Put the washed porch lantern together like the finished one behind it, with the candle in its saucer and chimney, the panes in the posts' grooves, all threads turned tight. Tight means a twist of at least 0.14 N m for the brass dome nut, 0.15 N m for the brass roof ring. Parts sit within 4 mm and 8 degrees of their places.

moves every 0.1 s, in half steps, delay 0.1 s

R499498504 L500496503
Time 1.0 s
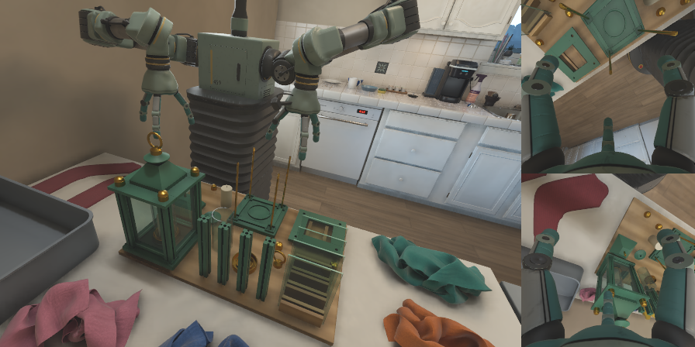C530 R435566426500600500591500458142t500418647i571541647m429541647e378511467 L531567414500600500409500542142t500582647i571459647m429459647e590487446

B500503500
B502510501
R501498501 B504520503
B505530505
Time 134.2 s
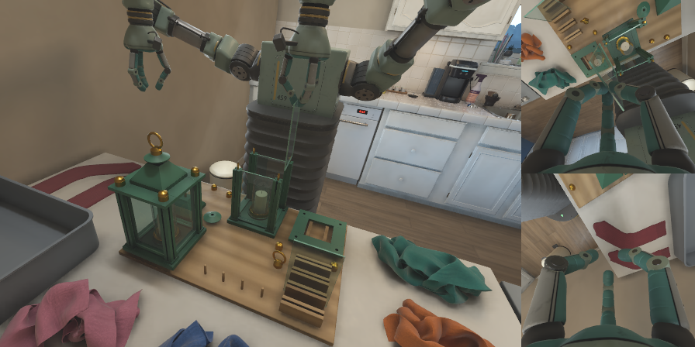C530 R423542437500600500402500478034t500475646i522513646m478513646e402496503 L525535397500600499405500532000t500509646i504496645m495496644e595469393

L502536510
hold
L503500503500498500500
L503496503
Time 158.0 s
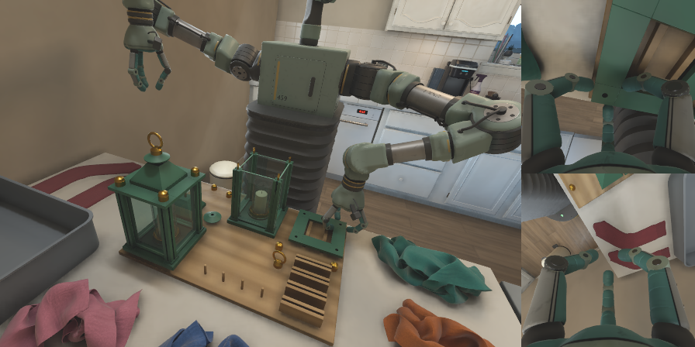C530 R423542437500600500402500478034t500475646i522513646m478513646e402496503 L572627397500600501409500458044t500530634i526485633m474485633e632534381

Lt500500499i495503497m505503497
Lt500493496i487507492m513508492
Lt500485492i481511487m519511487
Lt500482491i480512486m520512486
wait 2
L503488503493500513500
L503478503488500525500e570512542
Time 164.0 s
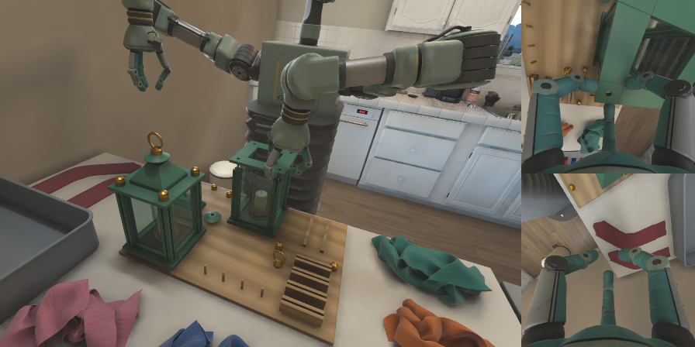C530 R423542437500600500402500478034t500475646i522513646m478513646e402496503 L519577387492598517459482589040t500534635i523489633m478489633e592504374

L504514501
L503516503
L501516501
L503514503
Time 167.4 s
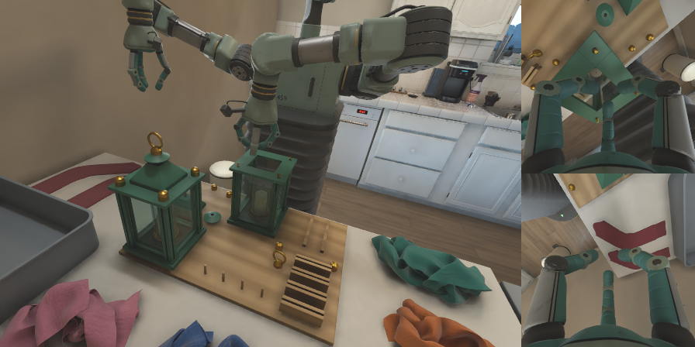C530 R423542437500600500402500478034t500475646i522513646m478513646e402496503 L498573410494599509410490542029t500523633i519489633m481489633e565498379

L419528594494418489500
L427536585491416489500
L441548573490420488500
L458572554491444492500
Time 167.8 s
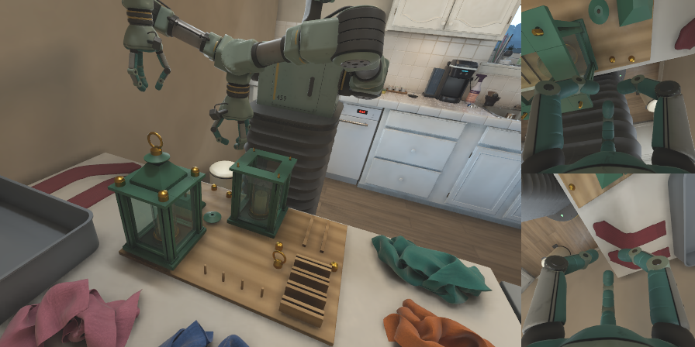C530 R423542437500600500402500478034t500475646i522513646m478513646e402496503 L485578424498600503400498499029t500523633i519489633m481489633e547500386

L476598538
L497616519500492500500
L509622505
L517622499
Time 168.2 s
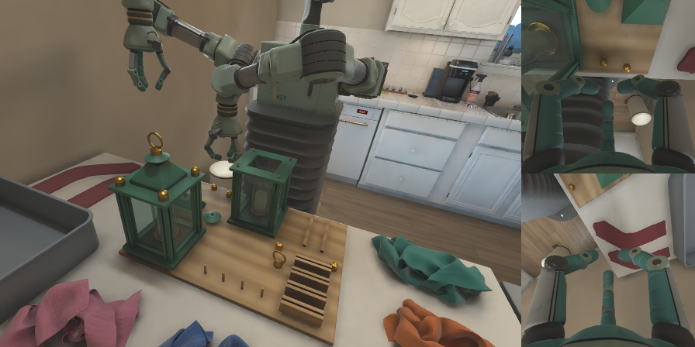C530 R423542437500600500402500478034t500475646i522513646m478513646e402496503 L481600430501600500402501480029t500523633i519489633m481489633e533514391

L518618498
L515600498
L513574498
L507540498
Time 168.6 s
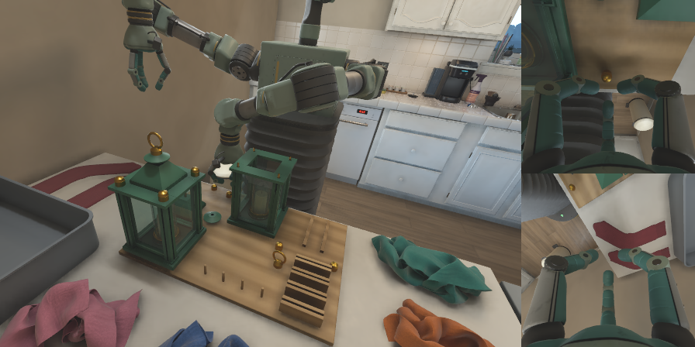C530 R423542437500600500402500478034t500475646i522513646m478513646e402496503 L484619429501600500402501481029t500523633i519489633m481489633e532527390

hold
hold
hold
L504506501
L506516503499500501500
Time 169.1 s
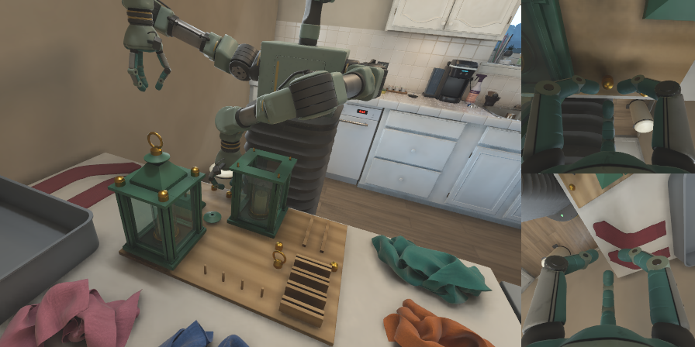C530 R423542437500600500402500478034t500475646i522513646m478513646e402496503 L484621429500600500402500481029t500523633i519489633m481489633e532529390

L506528503
L504532501
L503530500
L501522501
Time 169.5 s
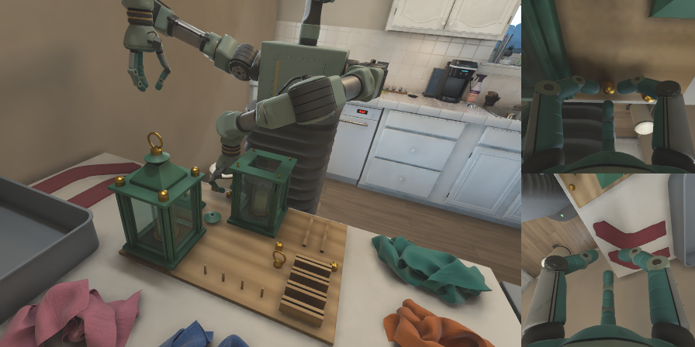C530 R423542437500600500402500478034t500475646i522513646m478513646e402496503 L484626429500600500402500481029t500523633i519489633m481489633e532534391

L501512501
hold
hold
Lt500496500i496502500m504502500
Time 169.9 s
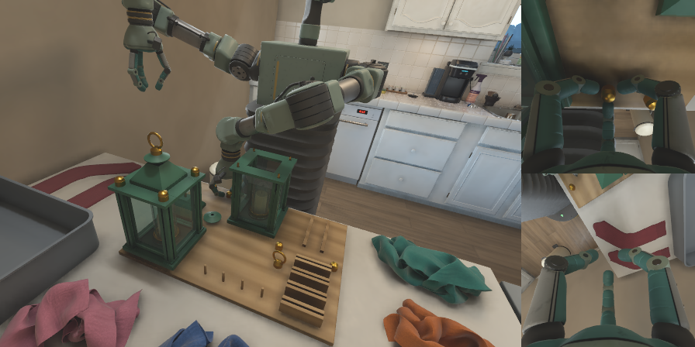C530 R423542437500600500402500478034t500475646i522513646m478513646e402496503 L484629429500600500402500481029t500523633i519489633m481489633e532535391

Lt500495500i495503500
Lt500495500m504503500
Lt500496500i495503500m504503500
Lt500496500i495503500m504503500
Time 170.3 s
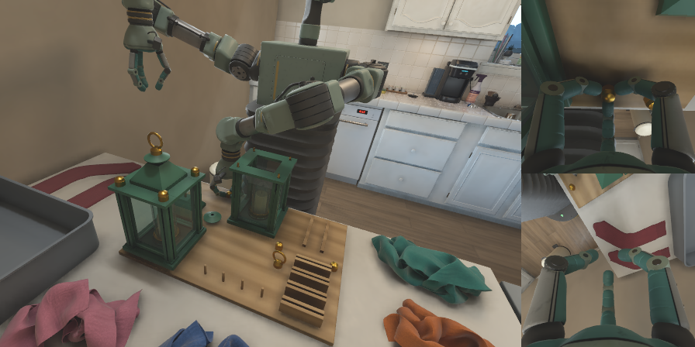C530 R423542437500600500402500478034t500475646i522513646m478513646e402496503 L484629429500600500402500481019t500518633i515491633m484491633e532535391

Lt500500499i498501499m502501499
Lt500498497i496503496m504502496
Lt500496496i493504494m507504494
Lt500495496i492504494m508504494
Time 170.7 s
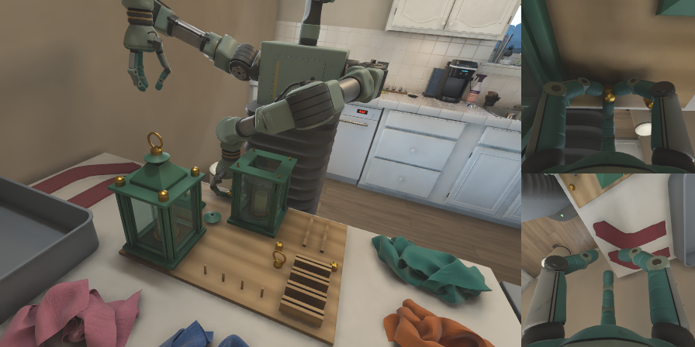C530 R423542437500600500402500478034t500475646i522513646m478513646e402496503 L484629429500600500402500481017t500518633i514492633m486492633e532535391

Lt500495497i493504495m507504496
hold
hold
L501472501
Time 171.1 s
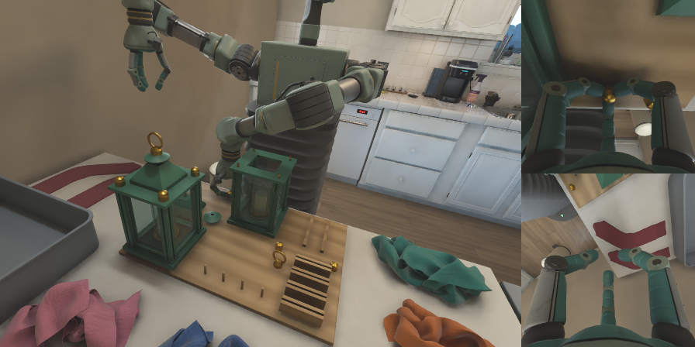C530 R423542437500600500402500478034t500475646i522513646m478513646e402496503 L484629429500600500402500481016t500517632i513493632m486492631e532535391

L501446501
L499416501
L496402504
L493394505
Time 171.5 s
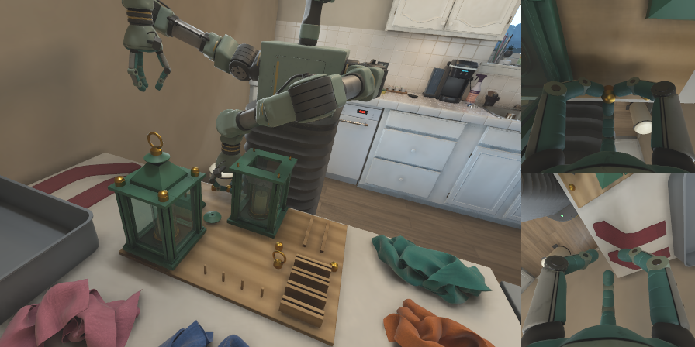C530 R423542437500600500402500478034t500475646i522513646m478513646e402496503 L484621429500600500402500481016t500517632i513493632m486492632e532529390

L492392506
L492394506
L492394506
L496394504500498500500
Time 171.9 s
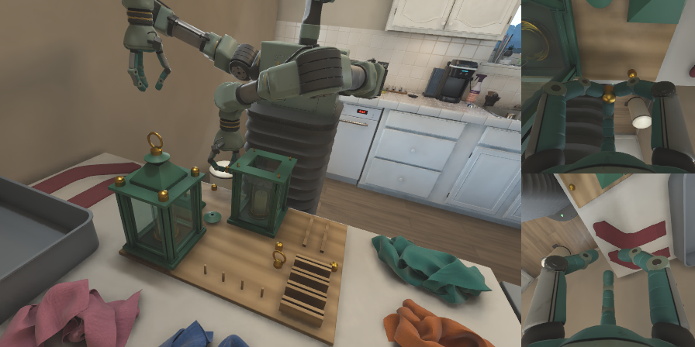C530 R423542437500600500402500478034t500475646i522513646m478513646e402496503 L482602430500600499402499481016t500517632i513493632m486492632e533516391

L504398501500490500500
L515414498500458500500
L524434495500418500500
L532450492501392501500
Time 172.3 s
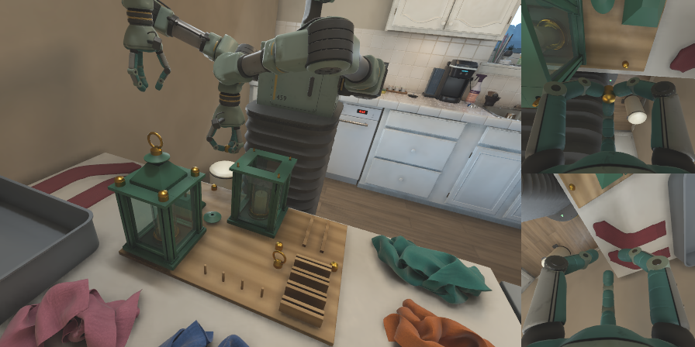C530 R423542437500600500402500478034t500475646i522513646m478513646e402496503 L482583430500600499406499466016t500517632i513493632m486492632e538502391

L538456488501382501500
L543458488500380500500
L545458490501378499500
L545458490500378500500
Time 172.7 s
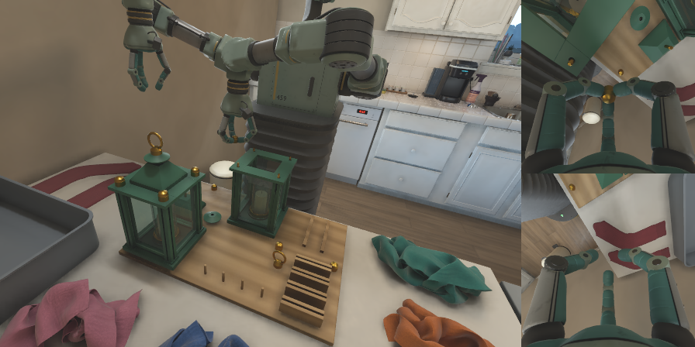C530 R423542437500600500402500478034t500475646i522513646m478513646e402496503 L489575428499600499453499412016t500517632i513493632m486492632e545500387

L543460488500378500500
L542464490500378500500
L539468490501380499500
L536480490501388499500
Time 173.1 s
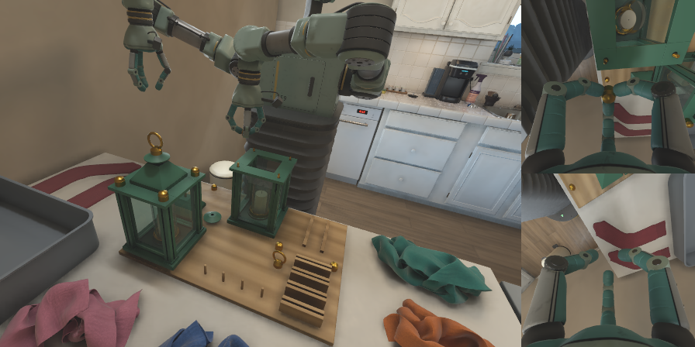C530 R423542437500600500402500478034t500475646i522513646m478513646e402496503 L496568426500600500527500404016t500517632i513493632m486492632e553498384

L535494491501404499500
L527520495500438500500
L518538498500470500500
L508534500
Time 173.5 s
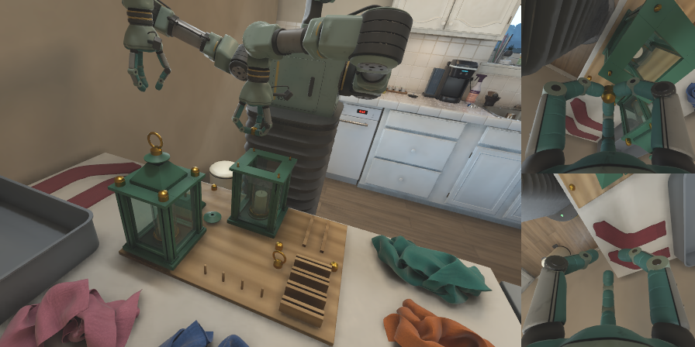C530 R423542437500600500402500478034t500475646i522513646m478513646e402496503 L502569424500600500572500431016t500517632i513493632m486492632e556502381

hold
hold
hold
hold
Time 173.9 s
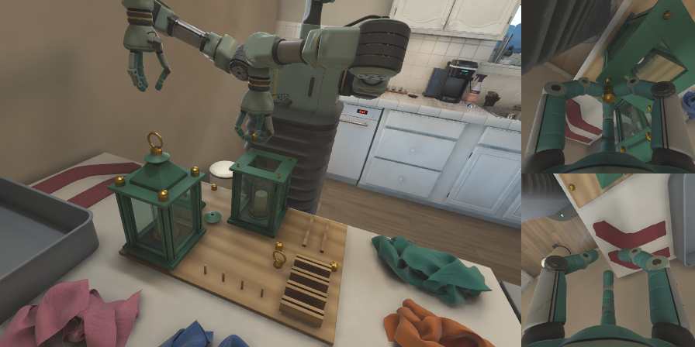C530 R423542437500600500402500478034t500475646i522513646m478513646e402496503 L502573424500600500573500432016t500517632i513493632m486492632e556504380

L504508501
L506518503
L506524503m506505496
L503522503
L503518503
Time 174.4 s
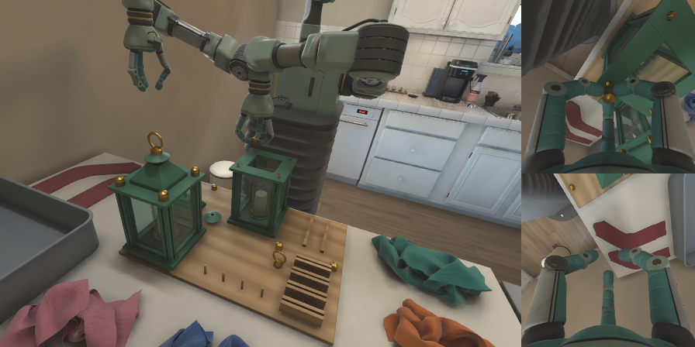C530 R423542437500600500402500478034t500475646i522513646m478513646e402496503 L502575424500600500573500432016t500517632i513493632m486493632e556506380

L503514503
L503512500499500501500
L503510500
L504508501
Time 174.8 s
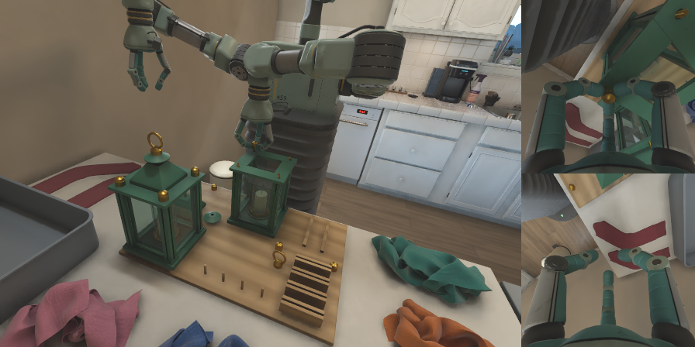C530 R423542437500600500402500478034t500475646i522513646m478513646e402496503 L502579424500600500573500432016t500517632i513493632m486493632e555508380

hold
hold
hold
L504498501500544500500
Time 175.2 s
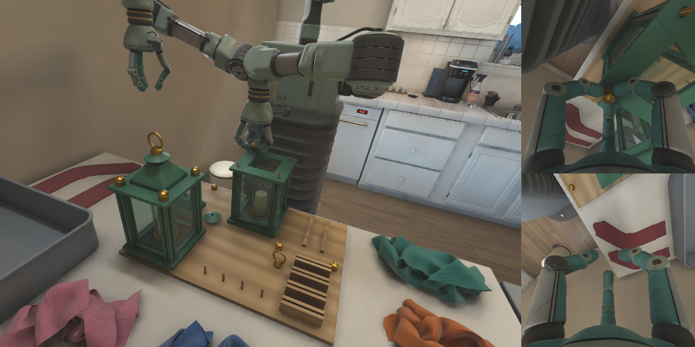C530 R423542437500600500402500478034t500475646i522513646m478513646e402496503 L502580424500600500573500432016t500517631i513492632m486493632e555509379

L504498501500590500500
L504498501500622500500t500496498i495505496
L504498501500630500500
L504498501500632500500
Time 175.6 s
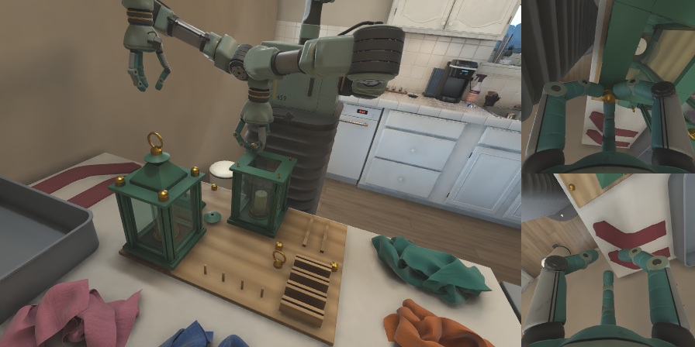C530 R423542437500600500402500478034t500475646i522513646m478513646e402496503 L502580424500600500528500404016t500517631i513492632m485494632e555506380

L504498501500632500500i495505496m508503495
L503498500500630500500
L503498500500630500500
L503498500500630500500
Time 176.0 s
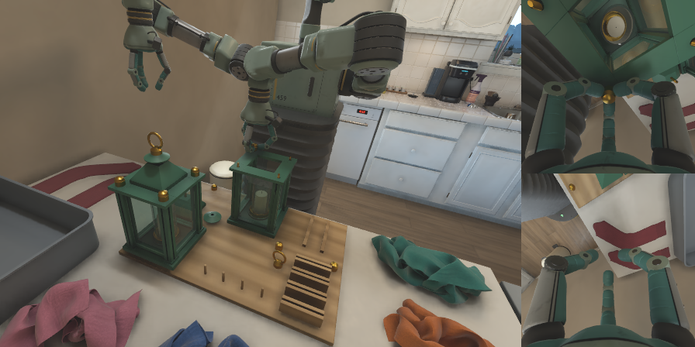C530 R423542437500600500402500478034t500475646i522513646m478513646e402496503 L502580424500600500441500419016t500517631i513493632m486493631e555501382

L503498500500630500500
L503498500500630500500
L501498501500632500500
L501498501500632500500
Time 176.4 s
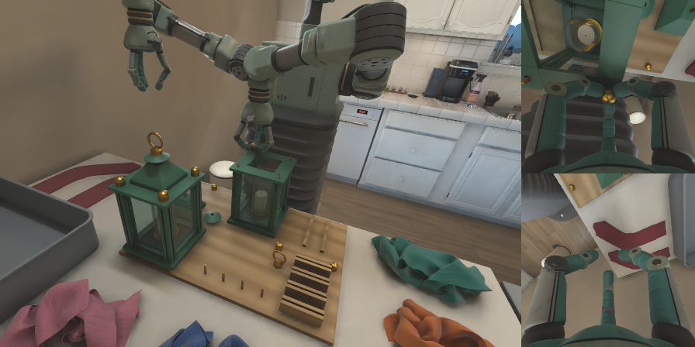C530 R423542437500600500402500478034t500475646i522513646m478513646e402496503 L502580424500600500403500478016t500517631i513493632m486493631e555498383

L501498501500630500500
L501498501500630500500
L501498501500630500500
L503498503500632500500
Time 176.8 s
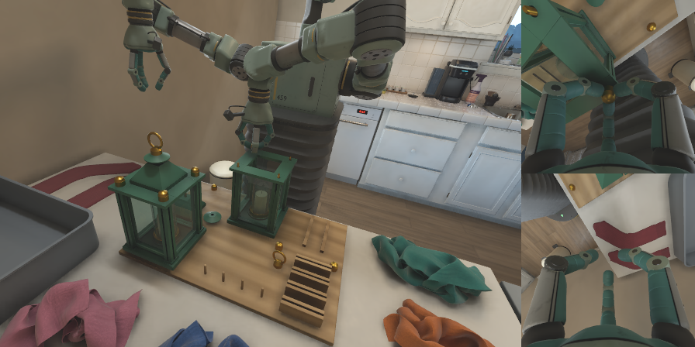C530 R423542437500600500402500478034t500475646i522513646m478513646e402496503 L502580423500600500423500564016t500517631i513493632m486493631e554494385

L503498503500630500500
L503498503500630500500
L503498503500630500500
L503498503500632500500
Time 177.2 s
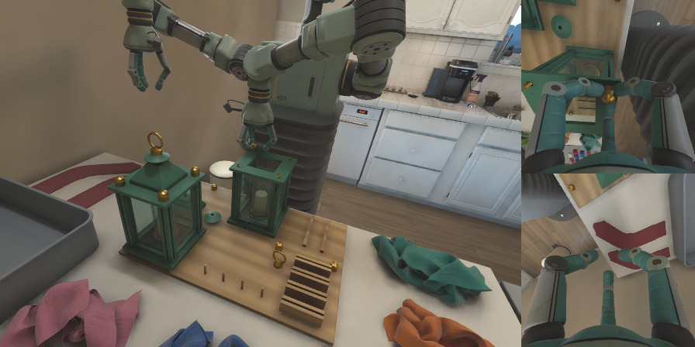C530 R423542437500600500402500478034t500475646i522513646m478513646e402496503 L502580423500600500484500599016t500517631i513493632m486493631e554493385

L503498503500632500500
L503498503500630500500
L503498503500630500500
L504498504500630500500
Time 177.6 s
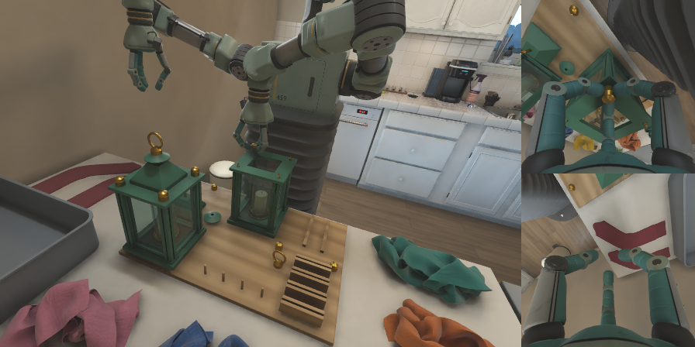C530 R423542437500600500402500478034t500475646i522513646m478513646e402496503 L502580423500600500561500579016t500517631i513493632m486493631e554491386

L504498504500632500500
L504498504500632500500
L504498504500624500500
L504498504500584500500
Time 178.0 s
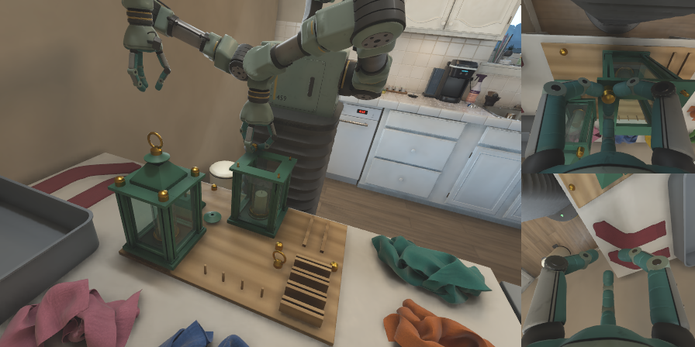C530 R423542437500600500402500478034t500475646i522513646m478513646e402496503 L502580424500600500600500509016t500517631i513493632m486493631e553490387

L506498503500542500500
hold
hold
hold
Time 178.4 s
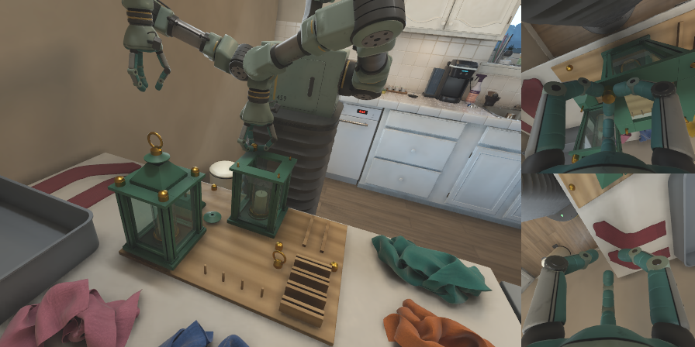C530 R423542437500600500402500478034t500475646i522513646m478513646e402496503 L502580424500600500598500481016t500517631i513493632m486493631e553489387

L504498501500502500500t500497499i496505497m506502497
L504498501500506500500t500499500i498502499m502501499
L504498501499502501500t500501500i501500500m499500500
L503498503499488501500t500502500i502499500m498499500
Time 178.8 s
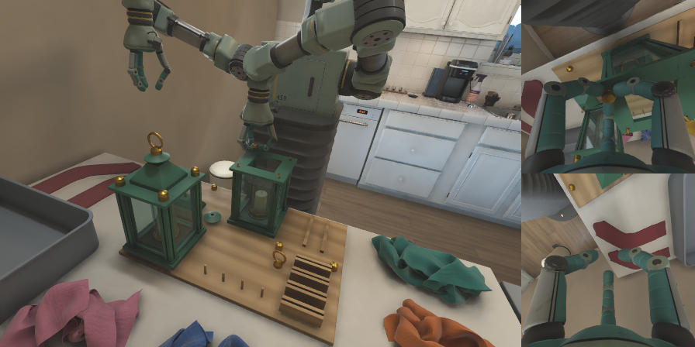C530 R423542437500600500402500478034t500475646i522513646m478513646e402496503 L502580424500600500598500479016t500517632i514493632m485493632e553489387

L503498503500450500500t500503500i502499500m498499500
L503498503500410500500e497502500
L504498501500384500500t500501500
L503498500499376501500
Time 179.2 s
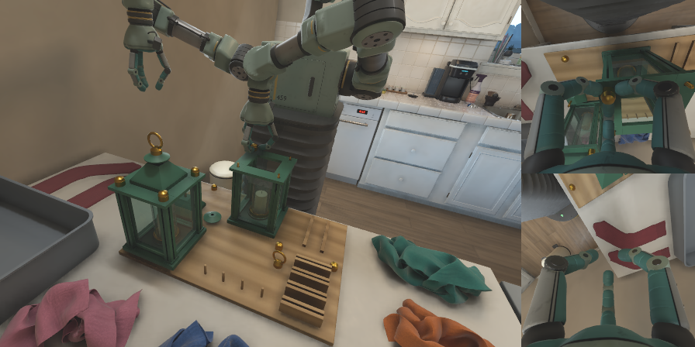C530 R423542437500600500402500478034t500475646i522513646m478513646e402496503 L502580424500600500599500515022t500520632i516491632m483491632e553490387

L503498500500374500500
L501498501500374500500i501499500
L503498503500374500500m500499500
L503498503499374501500i501499500
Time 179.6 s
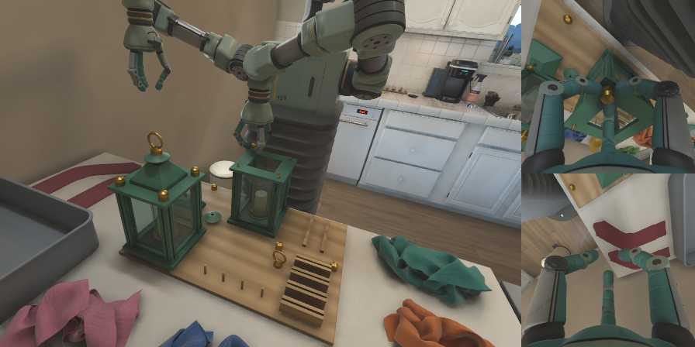C530 R423542437500600500402500478034t500475646i522513646m478513646e402496503 L502580424500600500560500580022t500520632i516491632m483491632e553491387

L504498501499374501500i501499500
L503496500500374500500t500501501m499499501
L503496500500374500500
L501498501500372500500
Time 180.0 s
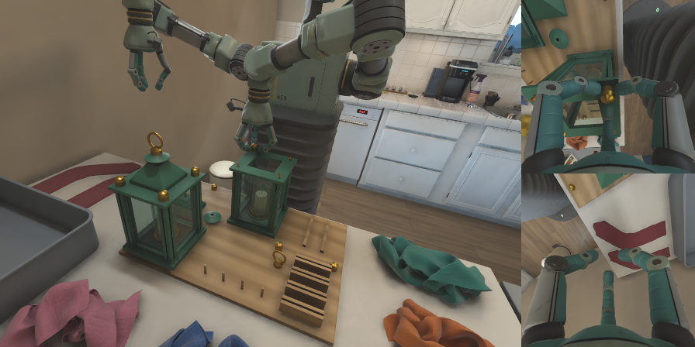C530 R423542437500600500402500478034t500475646i522513646m478513646e402496503 L502580424500600500485500599024t500520632i517490632m483490632e554492386

L503498503499372501500e500508497
L503498503499374501500
L503496503499374501500
L503498503500374500500
